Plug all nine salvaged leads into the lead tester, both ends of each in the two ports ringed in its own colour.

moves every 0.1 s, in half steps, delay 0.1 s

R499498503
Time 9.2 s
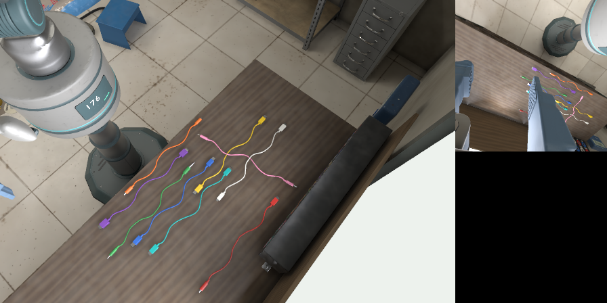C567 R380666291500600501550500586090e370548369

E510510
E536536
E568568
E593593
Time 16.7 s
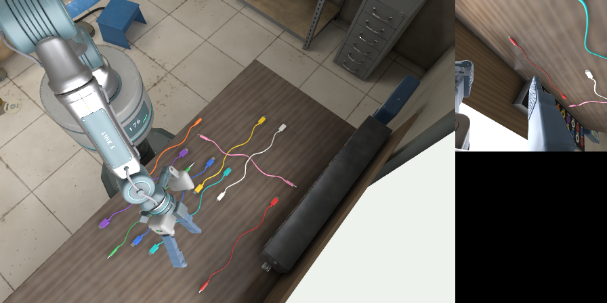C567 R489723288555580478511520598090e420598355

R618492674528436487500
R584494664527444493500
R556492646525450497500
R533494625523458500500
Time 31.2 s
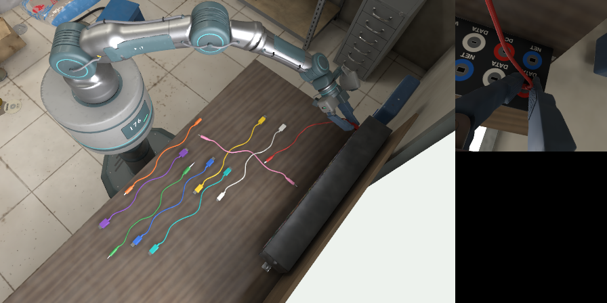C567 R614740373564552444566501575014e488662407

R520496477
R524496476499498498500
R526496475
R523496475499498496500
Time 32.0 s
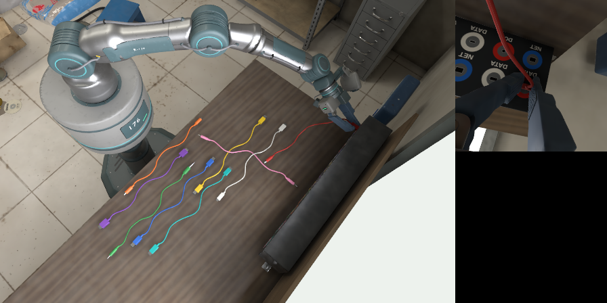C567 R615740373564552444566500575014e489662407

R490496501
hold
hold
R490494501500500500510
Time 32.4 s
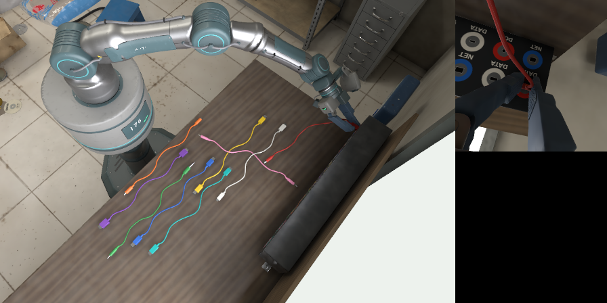C567 R615740373565551444566500575014e488661407

R491494502500500500508
hold
R493494501
R493496501
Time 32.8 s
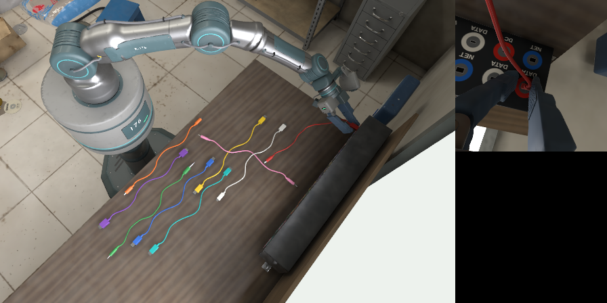C567 R614739373565551444565500576023e488660408

R484488512
R468478527
R454460542
R441450545500504500500
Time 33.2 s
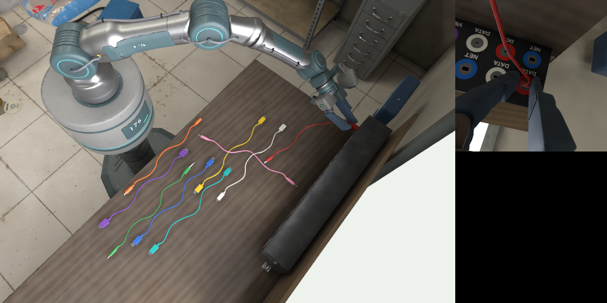C567 R610737377565551444565500576023e486651411

R427446534502514499500
R411454517504526499496
R399476478504548499500
R390500440506570497500
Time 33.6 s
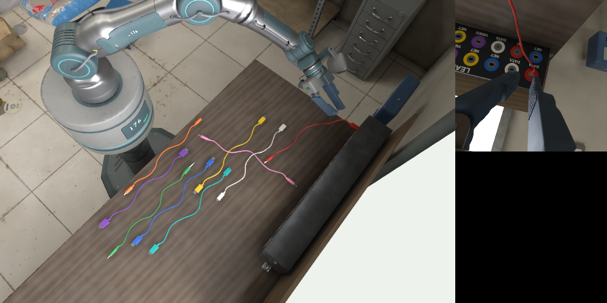C567 R597728384560551439572498569023e480639415

R388518420508580496500
R387520413507582495500
R386520414506584495500
R387522416503584494500
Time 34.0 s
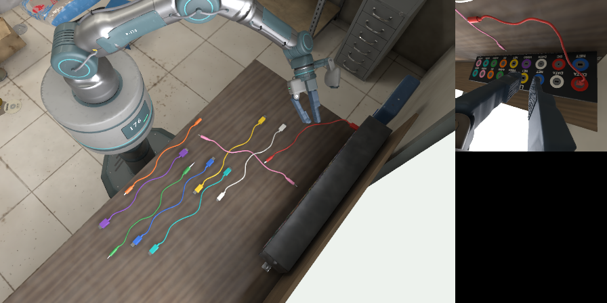C567 R571730367517554417598492515019e482642412

R388524420502584492500
R390522422500580492500
R402518433501572493500
R418516445500560496500
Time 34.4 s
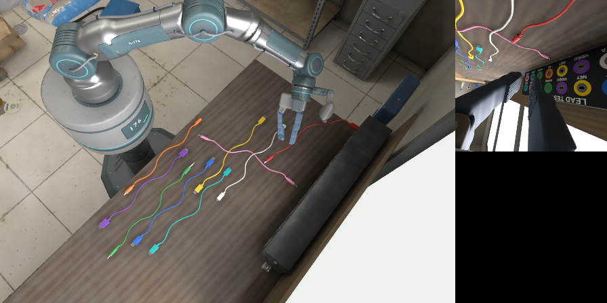C567 R548735350472555421590486458019e485650401

R441516461500542497500
R463514475499528499500
R481506489498514499500
hold
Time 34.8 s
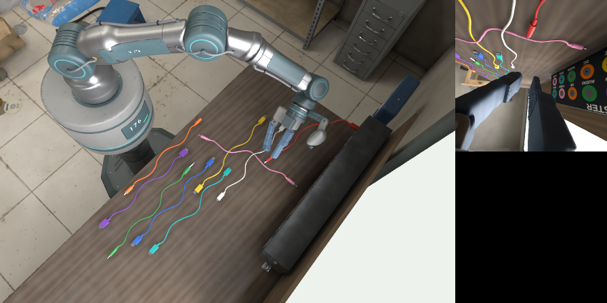C567 R538739343452556432574484435019e486655395

hold
R497498498
hold
hold
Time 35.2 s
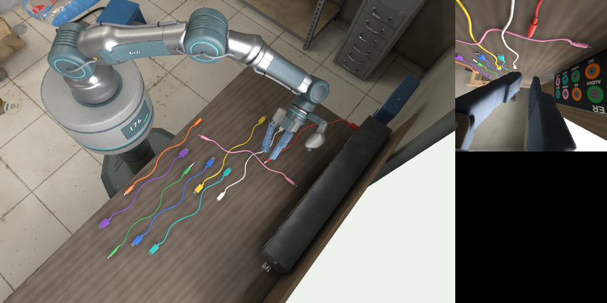C567 R538739343452556432574484435019e486655395

B501503500
B502511500
B505522500
B508533500
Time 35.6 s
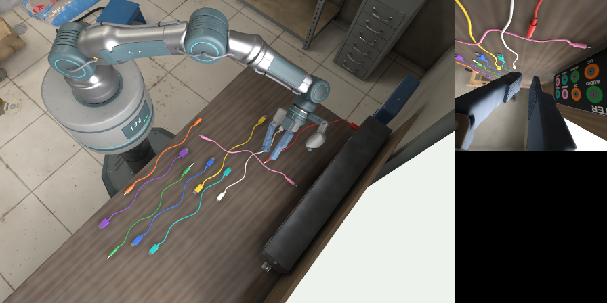C567 R539739345452556432574484435019e490655399

B510543500
B512552500
B514558500
B515562501
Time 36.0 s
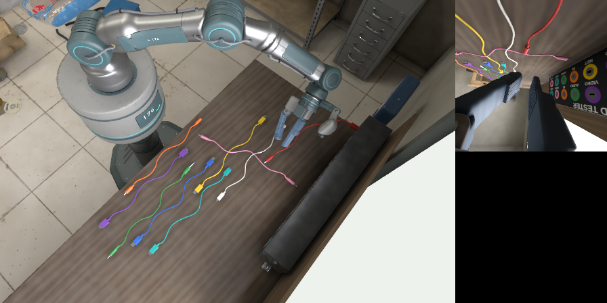C567 R553739359452556432574484435019e505655414

B515564501
B514564500
B514561500
B513556500
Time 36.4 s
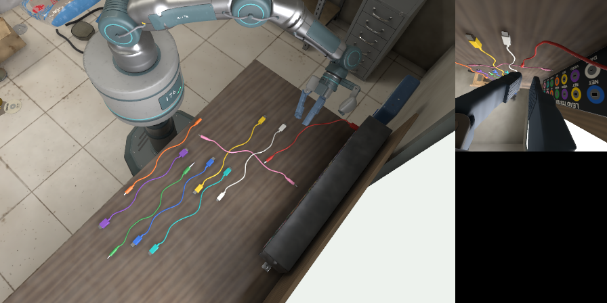C567 R573739380452556432574484435019e524655435

B511549500
B509540500
B507530500
B505518500
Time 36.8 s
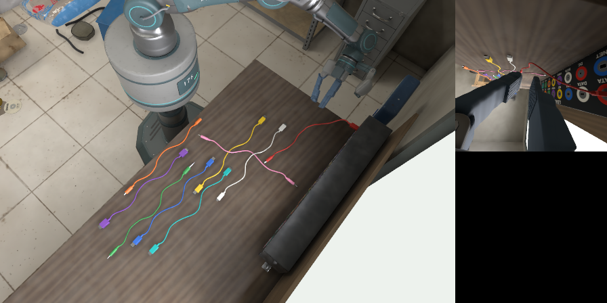C567 R587739395452556432574484435019e536654448

hold
hold
R496496499
hold
